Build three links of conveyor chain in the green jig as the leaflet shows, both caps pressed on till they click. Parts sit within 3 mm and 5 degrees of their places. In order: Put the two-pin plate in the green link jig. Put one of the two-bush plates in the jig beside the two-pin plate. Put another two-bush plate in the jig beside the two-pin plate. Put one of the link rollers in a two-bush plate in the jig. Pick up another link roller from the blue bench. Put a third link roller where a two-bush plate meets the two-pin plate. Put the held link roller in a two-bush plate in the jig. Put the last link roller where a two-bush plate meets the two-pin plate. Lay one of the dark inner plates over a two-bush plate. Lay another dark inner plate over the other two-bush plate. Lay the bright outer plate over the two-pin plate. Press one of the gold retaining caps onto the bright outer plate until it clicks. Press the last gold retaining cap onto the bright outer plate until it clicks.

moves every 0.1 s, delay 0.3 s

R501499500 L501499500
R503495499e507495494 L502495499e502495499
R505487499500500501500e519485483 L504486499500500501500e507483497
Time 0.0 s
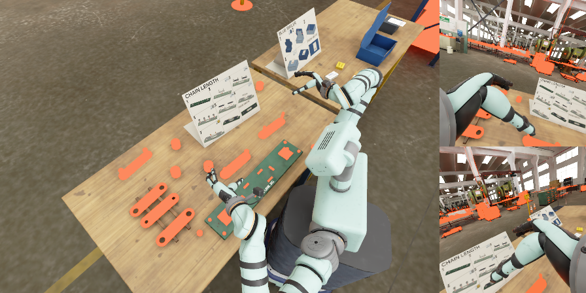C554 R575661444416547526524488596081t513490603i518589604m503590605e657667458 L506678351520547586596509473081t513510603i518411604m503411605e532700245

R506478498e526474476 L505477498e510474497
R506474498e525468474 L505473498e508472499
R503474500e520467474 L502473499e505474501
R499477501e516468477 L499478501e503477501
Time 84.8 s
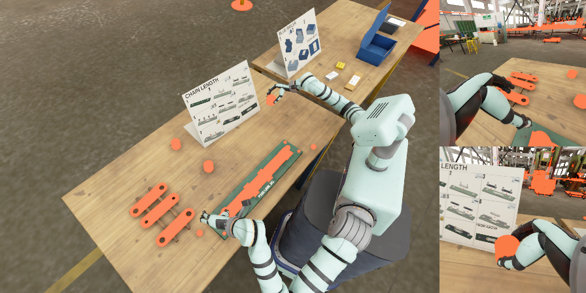C554 R571733500446577465446500584039t513511604i518564605m503562606e671737482 L495718336493577564599499511067t513500605i518421606m503421606e556733264

R506487484500489501500 L453514507e482504531
R505491490500493501500 L453514508
R503494495500496500500 L453514508
L453514508
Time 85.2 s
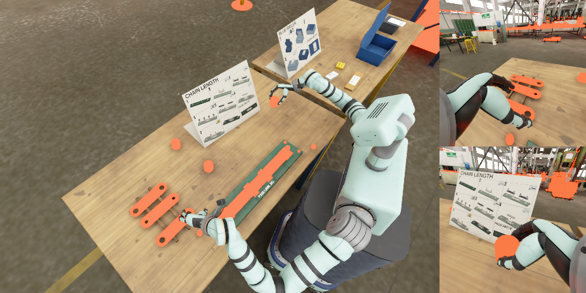C554 R574728491454576455430500572039t513511604i518564605m503562606e673733484 L475725339494577564599499511067t513500605i518421606m503421606e549736275

L452514508
L453515508
R502497499 L458517507
L464520505
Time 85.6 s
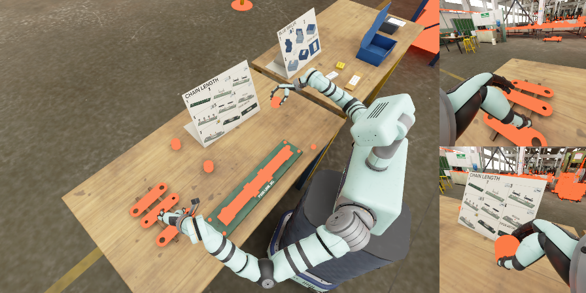C554 R574726489456577453427500568039t513511604i518564605m503562606e674732484 L453732343494576564599499510067t513500605i518421606m503421606e540734288

L477520503
L490517501
L497509499
hold
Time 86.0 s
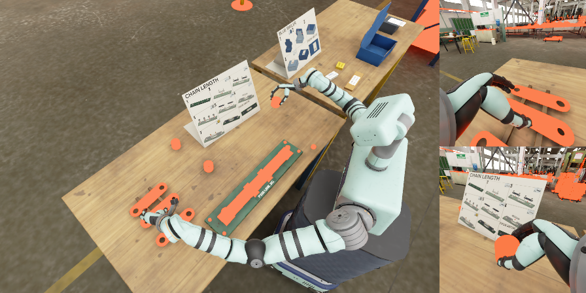C554 R575726489456577453427500568039t513511604i518564605m503562606e674732484 L436741347494576564599499510067t513500605i518421606m503421606e532726302

L501498499500499501500
hold
L502499499
hold
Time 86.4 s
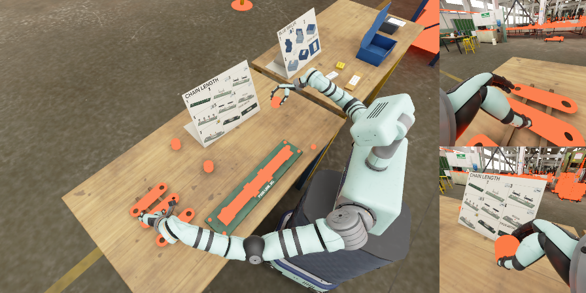C554 R575726489456576453427500568039t513511604i518564605m503562606e674732484 L434744347493576564599500511067t513500605i518421606m503421606e531725305

hold
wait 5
B500501497
B500505487
B500511473
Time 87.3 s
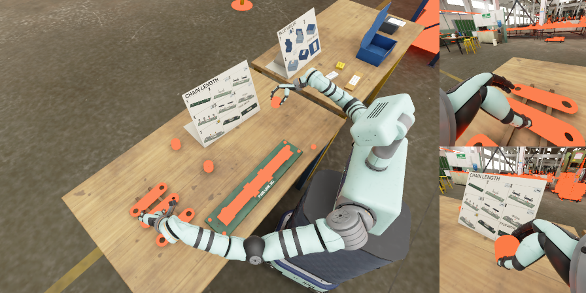C554 R575726489456576453427500568039t513511604i518564605m503562606e674732484 L434745347492577564599500512067t513500605i518421606m503421606e532726305

B499516459
B499520448
L501498497 B500524439
B500527432
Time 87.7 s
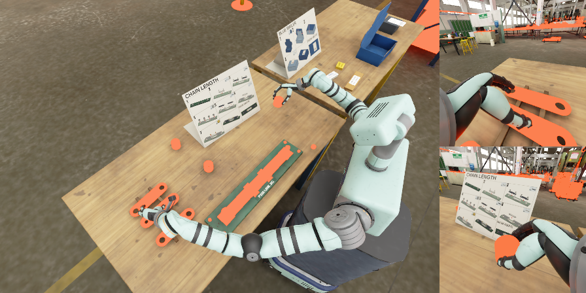C554 R581727490453576455431500572039t513511604i518564605m503562606e682732478 L432744357496577564600500506067t513500605i518421606m503421606e526726310

B500528428
B501528428
B501527432
B500524438
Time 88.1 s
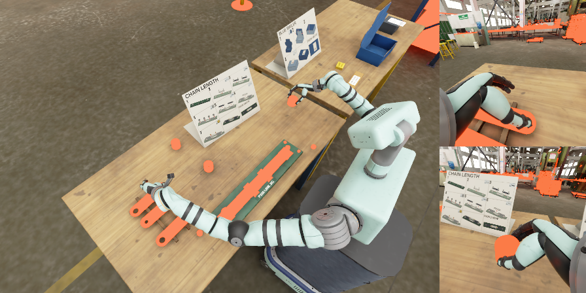C554 R600726491447576464444500583039t513511604i518564605m503562606e695732464 L431744384507576564599500489067t513500605i518421606m503421606e516725321

B499521446
B499517458
B500511471
B500505485
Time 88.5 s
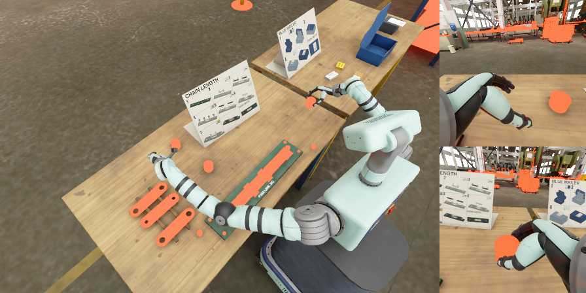C554 R622726487440577476462500593039t513511604i518564605m503562606e710732441 L434745418520576561595500469067t513500605i518421606m503421606e506725339

hold
hold
hold
hold
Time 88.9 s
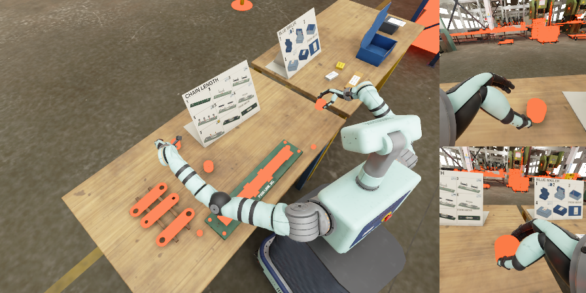C554 R632726484438577482471500596039t513511604i518564605m503562606e716732430 L439745433526576559592500460067t513500605i518421606m503421606e502725348

hold
hold
hold
L501499499
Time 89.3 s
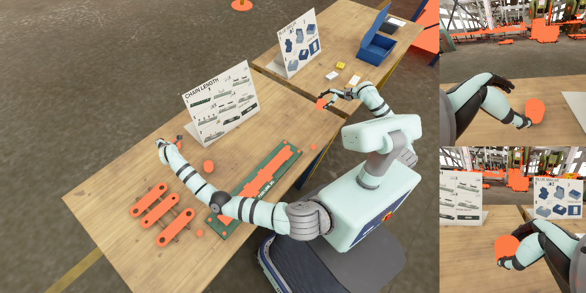C554 R632726484438576481471500596039t513511604i518564605m503562606e716732430 L439744433526577559592500460067t513500605i518421606m503421606e502725348

L503505503
L504513508
L506520513500499500500
L508523516
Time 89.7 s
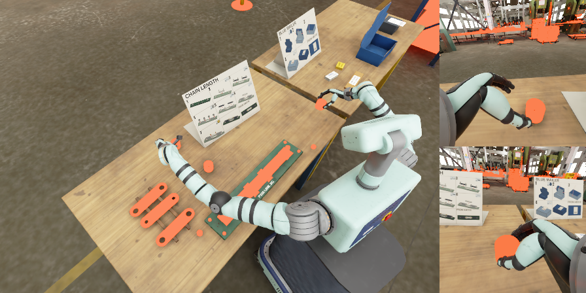C554 R632726484438576481471500596039t513511604i518564605m503562606e716732430 L439746434526577559592500460067t513500605i518421606m503421606e503726348

Rt503538488 L508520514
L507515511
L505510509
L504508506
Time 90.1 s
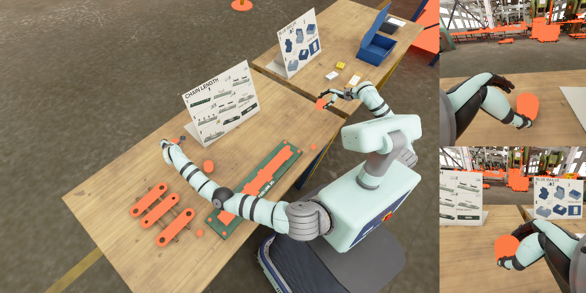C554 R632726484438576481471500596039t513511605i518564605m503562606e716732430 L442756441525577559592500461067t513500605i518421606m503421606e506726354

L503504502
hold
hold
hold
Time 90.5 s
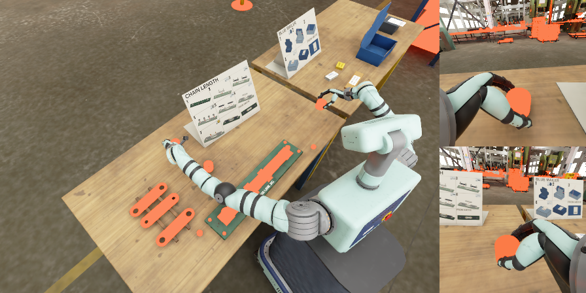C554 R632726484438576481471500596039t512511605i518563605m503562606e716732430 L443760444525577559592500461067t513500605i518421606m503421606e507725357

Lt500496500i500504500m500504500
hold
Lt500496500m500504500
Lt500496500i500503500m500505500
Lt500496500i500504500m500505500
Lt500496500m500505500
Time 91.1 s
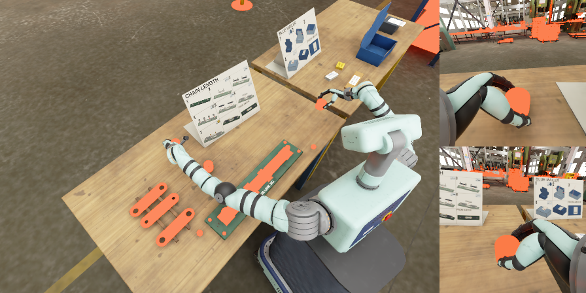C554 R632726484438576481471500596039t512511605i518563605m503562606e716732430 L443760444525577559592500461060t513497605i518424606m503424606e507725357

Lt500496500i500504500m500506500
Lt500496500i500504500m500505500
Lt500496500i500504500m500506500
Lt500496500i500504500m500506500
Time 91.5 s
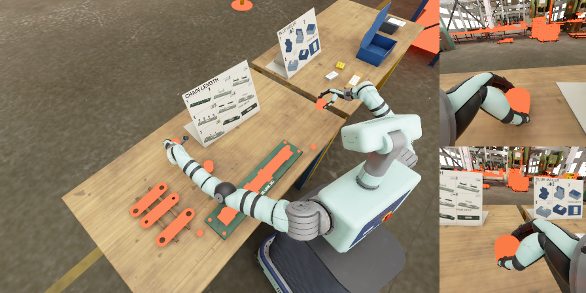C554 R632726484438576481471500596039t512511605i518563605m503562606e716732430 L443760444525577559592500461050t513492605i518429606m504431606e507725357

Lt500501500i500505500m500501500
Li500505500m500501499
Li500502500
Lt500485498i499508498m500507498
Lt502471494i499516496m500511497
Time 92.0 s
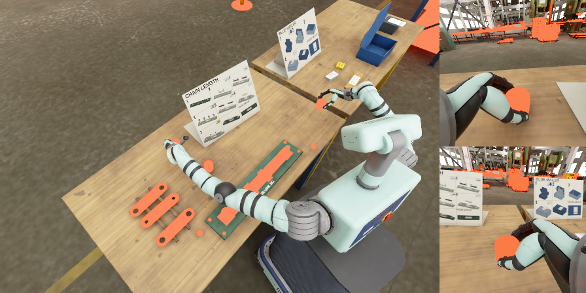C554 R632726484438576481471500596039t512511605i518563605m503562606e716732430 L443760444525577559592500461044t513492605i518435606m504435606e507725357

Lt503462488i499524493m500515496
L501497498
L501495498t503462487i499525492m501516495
Rt505538487m501483494 L501493498
L501491498
L502487498
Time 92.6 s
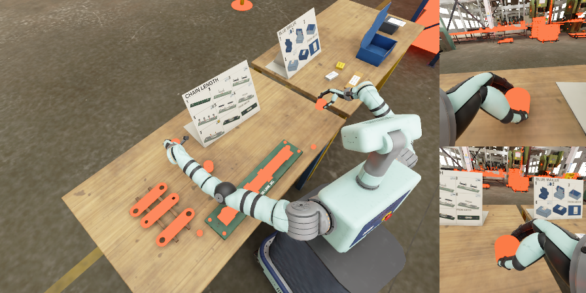C554 R632726484438576481471500596039t512511605i518563605m503562606e716732430 L443760444525577559592500461039t513489604i517436605m503437605e507725357

L502484497
L501482497
L501481498
L501485498
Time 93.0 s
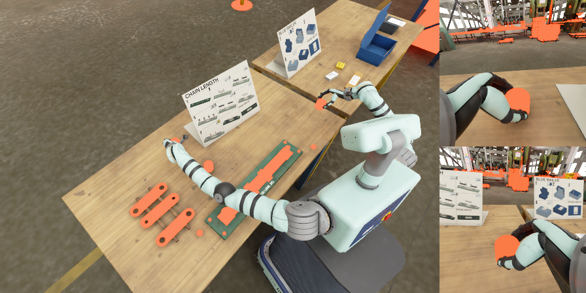C554 R632726484438576481471500596039t513511605i518563605m503562606e716732430 L443757444525577559592500461039t513488605i516436605m503437605e507725356

hold
hold
hold
L502496498
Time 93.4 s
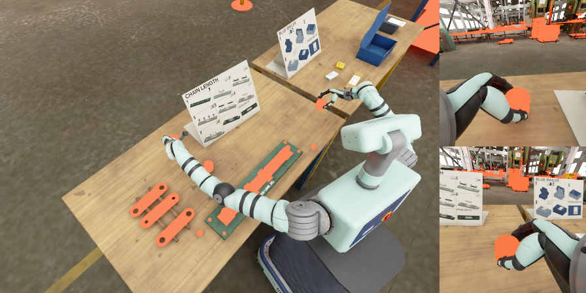C554 R632726484438576481471500596039t513511605i518563605m503562606e716732430 L443752444525577559592500461039t513488605i516436605m503437605e506724356

L502495498
L501487498
L501477498
L502467497
L502461497
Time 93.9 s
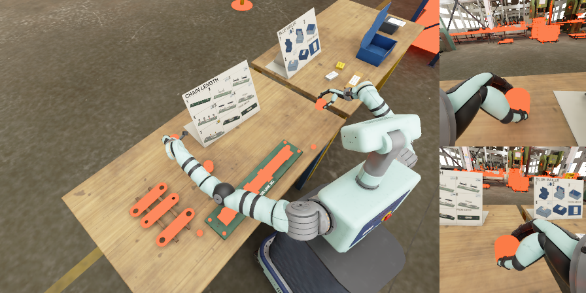C554 R632726484438576481471500596039t513511605i518563605m503562606e716732430 L443751444525577559592500461039t513488605i516436605m503437605e506724356

L501465498
L501474498
L501485498
hold
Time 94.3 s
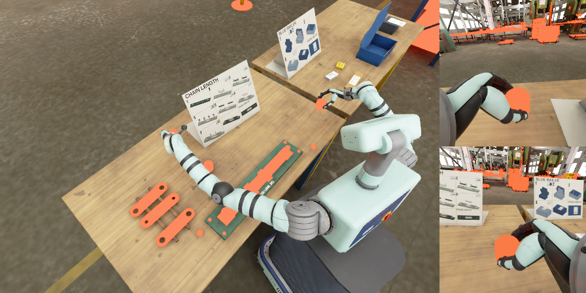C554 R632726484438576481471500596039t513511605i518563605m503562606e716732430 L443739444525577559592500461039t513488605i516436605m503437605e504721356

hold
hold
B499500500
B493498500
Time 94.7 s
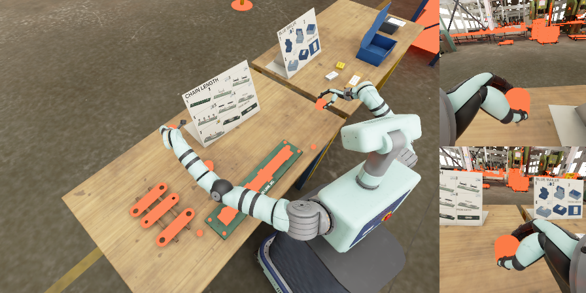C554 R632726484438576481471500596039t513511605i518563605m503562606e716732430 L443733444525577559592500461039t513488605i516436605m503437605e504718356

B481495500
Lt502463487 B468492501
B457489501
B449487501
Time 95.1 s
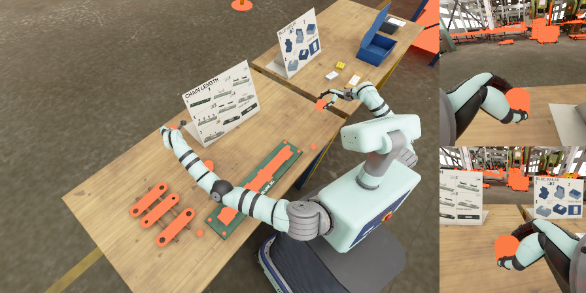C554 R633727483439577481471501596039t513511605i518564605m503562606e717732429 L444734443526577559592499461039t513488605i516436605m503437605e504718355

B443486501
B442486501
B446486501
B452487501
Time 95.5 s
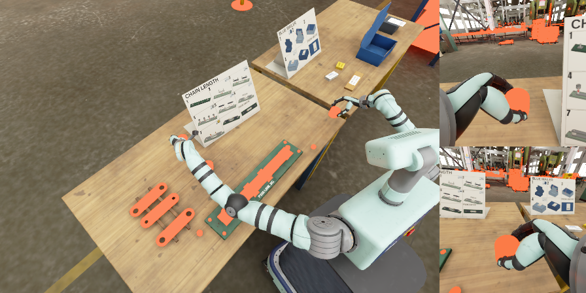C554 R649726468438577481471500596039t513511605i518563605m503562606e730732416 L460732427525577559592500461039t511489604i516437605m503437605e517719341

B460490501
B472493501
B485496501
hold
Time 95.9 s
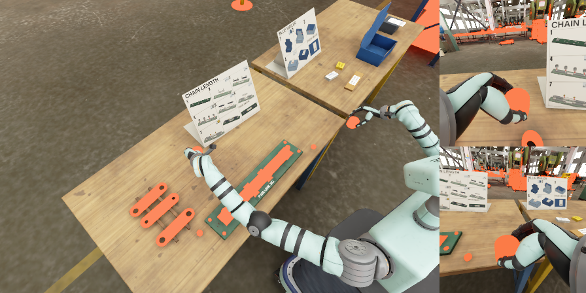C554 R665726452438576481471500596039t513511605i518563605m503562606e747732400 L477732410525577559592500461039t511489604i516437605m503437605e535718325

hold
hold
hold
Lt505462487i501524493
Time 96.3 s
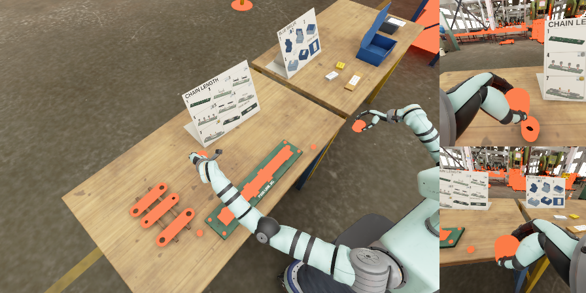C554 R669727448438576481470500596039t513511605i518563605m503562606e752732394 L481733406525577559592500462039t511489604i516437605m503437605e541717319

hold
hold
hold
L511497498500503500500
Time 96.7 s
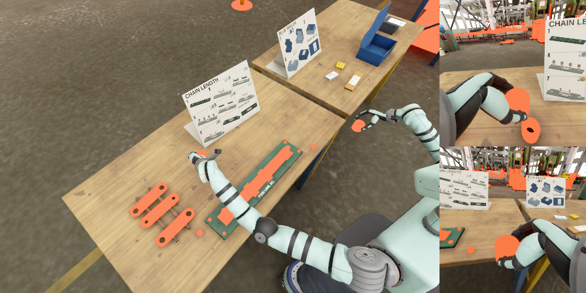C554 R669726448438576481470500596039t513511605i518563605m503562606e753732394 L480732406525577559592500462039t511489604i518437605m503437605e541718319

L524495497500506500500
L536494496500509500500
L546494496500511500500t506462487m500516495
L552494497500513500500
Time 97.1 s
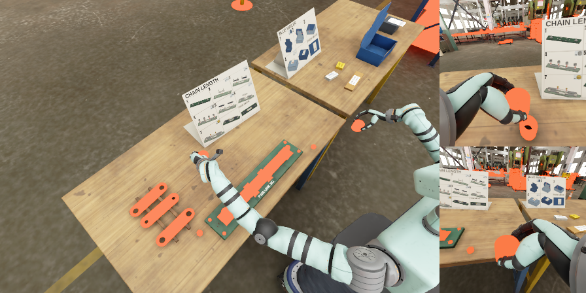C554 R668727448439576481470500596039t513511605i518563605m503562606e753732394 L483733406526577558591500459039t511489604i519437605m504437605e541719318

L555494497500513500500
L555494497500512499500
L555494497500512499500
L555494497500511499500
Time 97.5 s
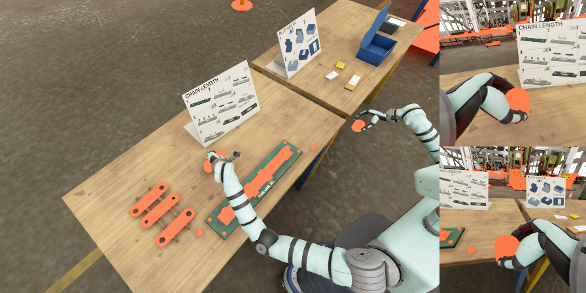C554 R669726448438576481470500596039t513511605i518563605m503562606e753732394 L507731405536577553582501443039t512489604i519437605m503437605e544732311

R501497498 L554494497500509499500
L555494497500507499500t506462487
L555495497500506500500
L552498497499505500500
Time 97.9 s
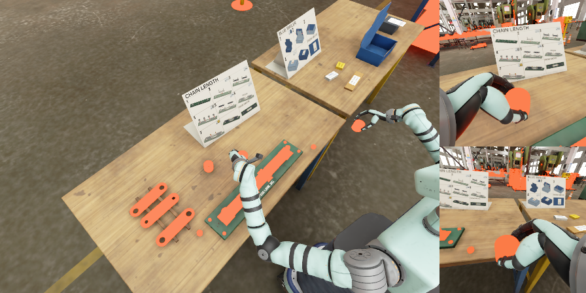C554 R669726448438576481470500596039t513511605i518563605m503562606e753732394 L531729404543577547573501432039t512489604i519437605m503437605e546739308

L547502497499504499500e511511504
L532509497500503499500
L516513498
L506508498
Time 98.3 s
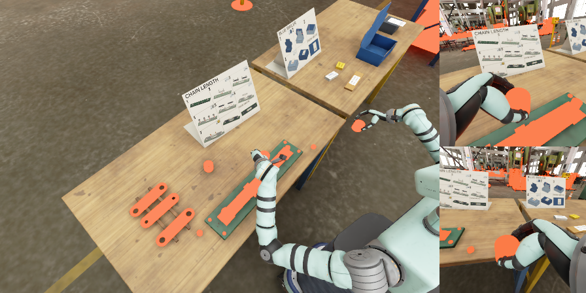C554 R669726448438576481470500596039t513511605i518563605m503562606e753732394 L551729403545578544569501427039t514489605i519437605m503438605e549742308

hold
hold
hold
L499497497
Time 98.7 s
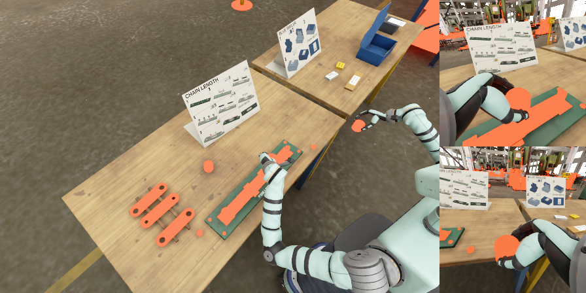C554 R669726448438576481470500596039t513511605i518563605m503562606e753732394 L558734403547577543567500426039t514489605i518437605m503438605e553746307

L499498496500501500500
L499501496
L500503497
L500504498
L500504498
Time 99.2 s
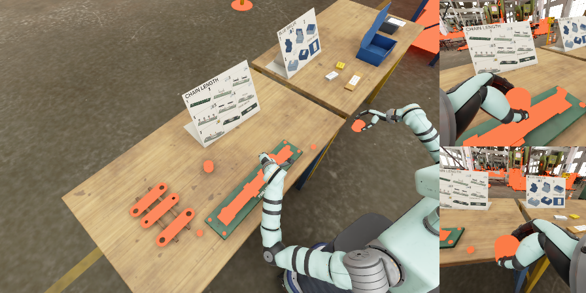C554 R669726448438576481470500596039t513511605i518563605m503562606e753732394 L558734402547577542566500425039t514489605i518437605m503438605e552746307

L500504498t502461487
L500504498501500500500
L500504498
L500504498
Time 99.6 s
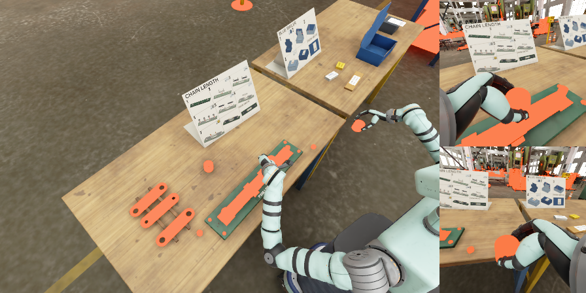C554 R669726448438576481470500596039t513511605i518563605m503562606e753732394 L558738402547577542566500425039t514489605i518437605m503438605e553748305

L500504498
L500504498
L500506498
L500509498
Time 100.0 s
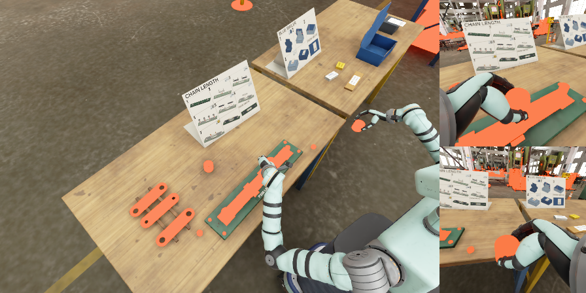C554 R669726448438576481470500596039t513511605i518563605m503562606e753732394 L558740402547577543566501425039t513489605i518437605m503438605e554750304

L500511498
L500510498
L500510498
L500511497
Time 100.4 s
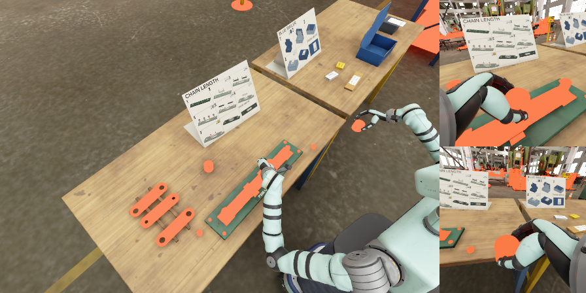C554 R669726448438576481470500596039t513511605i518563605m503562606e753732394 L558746402547577543566501425039t513489605i519437605m503438605e556752303

L500510497
L500507498
L500503498
hold
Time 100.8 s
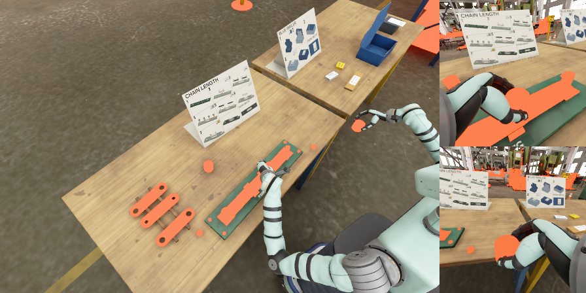C554 R669726448438576481470500596039t513511605i518563605m503562606e753732394 L558751402547577543566501425039t513489605i519437605m503438605e558754301

hold
R490500500499500501500 L500498498t503470493i499518496m501512497
R479503502499499502500 L500497498t501489499i499506499m500504499
R467505504498499502500 L499489498t500501500i500499500m500499500
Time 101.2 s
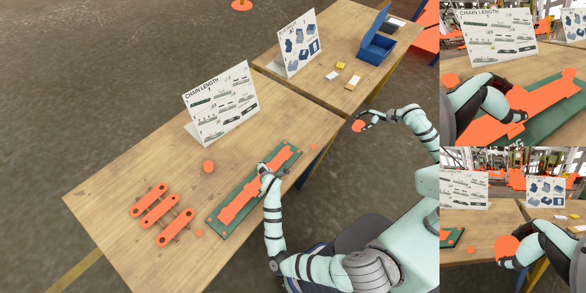C554 R669726448438576481470500596039t513511605i518563605m503562606e753732394 L558753402547577543566501425039t513489605i519437605m503438605e559755300

R457507504497499503500e466510518 L500479498t500501500
R451508502497498503500e459513517 L500470498t500501500i501499500m500498500
R448507499498497503500 L499465497t500502500i500498500m500498500e490486513
R447504496499497502500 L496466491t500505500i500494500m500495500e489487508
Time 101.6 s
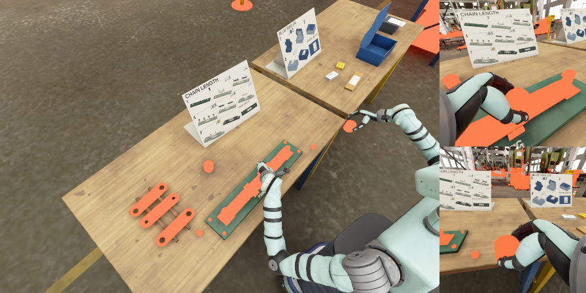C554 R658729450437574478469502595039t513511605i518563605m503562606e747734398 L558750402547577543566501425043t512491605i518436605m503436606e558754301

R447503493499496501500 L492470484500499500500t500507500i499489500m500490500
R447500489500495501500 L486475473500497500500t500509500i499486500m501487500
R448498485501495500500 L481481463500495499500i499491500
R449496482502495499500 L478484458500494499500t500503500
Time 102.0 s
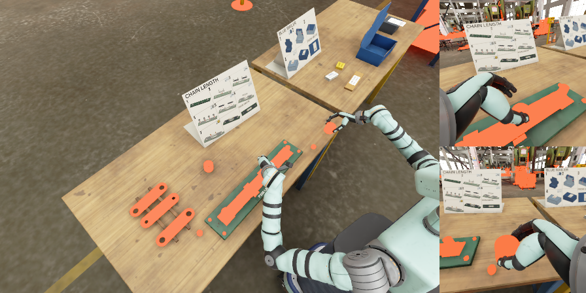C554 R635733450436571472464505593039t513511605i518564605m503562606e729738405 L557736400547577543567501426049t512494605i519432605m503432606e554749304

R450494479503495499500e455498504 L477484456500493500500e489494467
R451493477504495498500 L477484456500491500500e491493467
R452493476504494498500 L478484457500490499500e491491466
R455496476504494498500 L478484457500489499500e493490465
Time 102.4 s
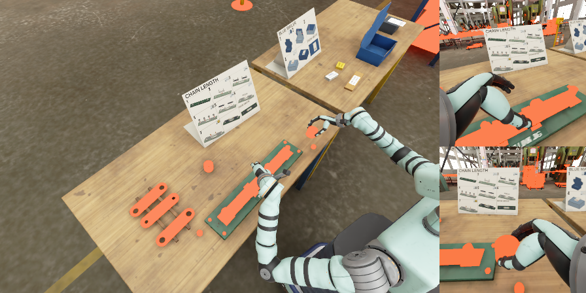C554 R609734442440573467456504590039t513511605i518563605m503562606e706738410 L546727382543577548574501433068t512501605i517421606m504421606e546745290

R460501478504495498500 L478485458499488500500e495489466
R474507485503497499500 L480485460499487500500e497489468
R488511492502499500500 L482486463500487499500e498490471
R498508497 L487488471500490500500e499492478
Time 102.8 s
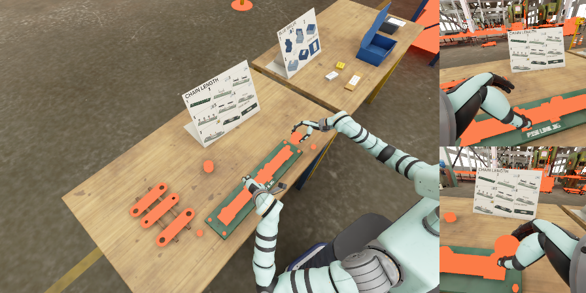C554 R589734433445577466448501586039t513511605i518564605m503562606e689735409 L536721364535576554584500446068t512501605i517421606m504421606e543740274

L492492481499493500500e499494487
L496495491e500496494
R501497499 Le500499499
hold
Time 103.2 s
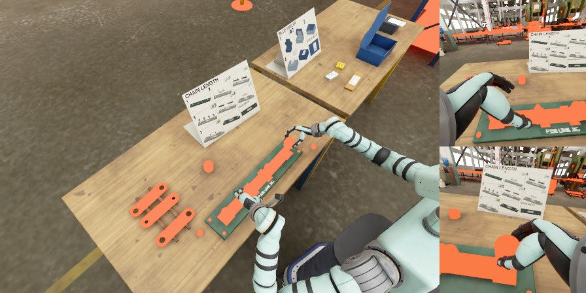C554 R585738431446577467448500585039t513511605i518563605m503562606e686737408 L529717351526576559591500460068t512501605i517421606m504421606e542737264

hold
hold
L502498499
R503497500 L503498499
